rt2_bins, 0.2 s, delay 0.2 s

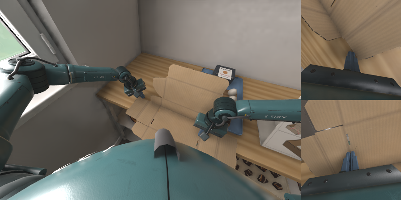R 337 -210 856, 0 0 -100, 39 92 0, 2. L 549 102 856, 22 -36 -91, -25 88 -41, 0. Base. Head 6 50. Camera 105 9 1356, 64 7 -77, 10 -99 0

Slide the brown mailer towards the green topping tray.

0 123 110 128 128 128 128 255 122 111 128 128 128 128 255 128 128 128 128 128
